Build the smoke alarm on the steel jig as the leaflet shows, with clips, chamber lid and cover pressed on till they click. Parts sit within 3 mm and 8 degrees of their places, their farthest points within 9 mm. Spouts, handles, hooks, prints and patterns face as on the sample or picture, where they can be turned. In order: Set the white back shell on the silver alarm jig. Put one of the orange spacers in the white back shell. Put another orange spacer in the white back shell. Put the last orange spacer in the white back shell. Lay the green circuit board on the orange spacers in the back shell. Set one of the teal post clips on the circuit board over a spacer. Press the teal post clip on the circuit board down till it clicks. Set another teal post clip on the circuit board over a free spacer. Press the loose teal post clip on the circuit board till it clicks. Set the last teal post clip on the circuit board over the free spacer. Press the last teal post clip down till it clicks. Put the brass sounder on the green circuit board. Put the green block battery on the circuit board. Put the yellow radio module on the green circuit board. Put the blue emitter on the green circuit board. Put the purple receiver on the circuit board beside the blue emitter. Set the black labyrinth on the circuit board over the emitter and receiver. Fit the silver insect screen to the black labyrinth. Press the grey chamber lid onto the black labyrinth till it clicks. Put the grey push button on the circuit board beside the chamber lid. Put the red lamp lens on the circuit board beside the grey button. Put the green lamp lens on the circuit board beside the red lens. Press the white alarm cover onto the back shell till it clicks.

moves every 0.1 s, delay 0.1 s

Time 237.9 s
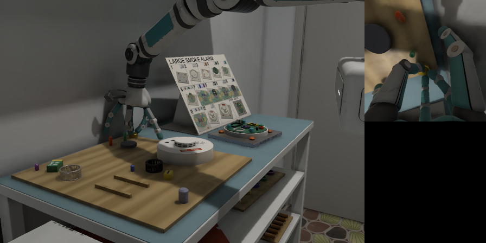C513 R459572524488599506523497597014t500485645i571452646m507509645r489515646l393465634e532471454

R522471504i530514492l505502504
R538474501501507500500t500503499i526511491m498499499r502498499l505502504
R539483498i518507493m498498499r502498499l505502503
R524492498t500503499i507503496m498497499r502497499l506502504
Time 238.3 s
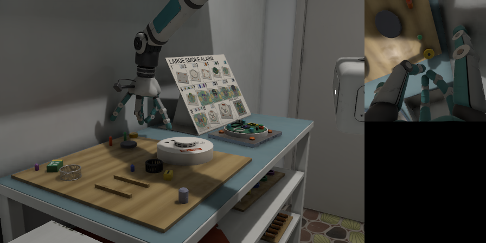C513 R470563525490599508528495596009t500488644i595467642m506508644r491513644l398467638e536455453

Rt500503498i499501500m498497498l507502504
R501500499t500496503i515496488m502503503r498503503l487496490
Rt500498504m500502504r500501503
hold
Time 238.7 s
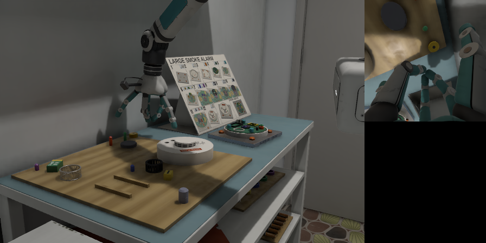C513 R473562524491599508530496595008t500489644i603467637m506507644r491512645l397467637e538450453

Rt500503501i506498495m498498501r502497501l494498495
Rt500505500m496494502r503496500
Rt500505500r503495500
Rt500505500r504495499
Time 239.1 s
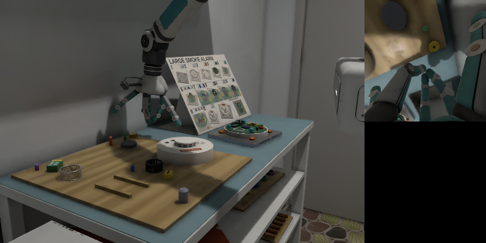C513 R473562524491599508530496595005t500491647i613464629m505507650r492511647l387464629e538449453

R501496500t500504500r504495499
R501491499r506494501
R500487498t500503498m495496497r505495500
R499487495t500505497i497501503m494495496r504496496l504501503
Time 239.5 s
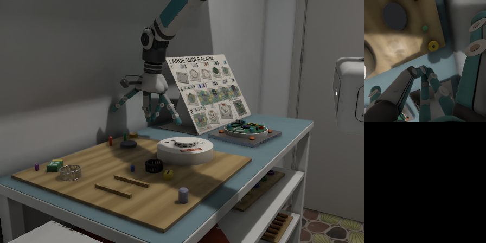C513 R473560524491599508530495595000t500494648i613463629m506505651r493507650l387464629e539449453

R498491494500496500500i496501504m494495497l505501504
R497495496501489500500t500506498i495501504m494495497r504497495l505502505
R496498498501485499500t500503498m496496498r503499497l503501502
R495499499501484499500t500492500i500500499m501504500r499505499l499500500
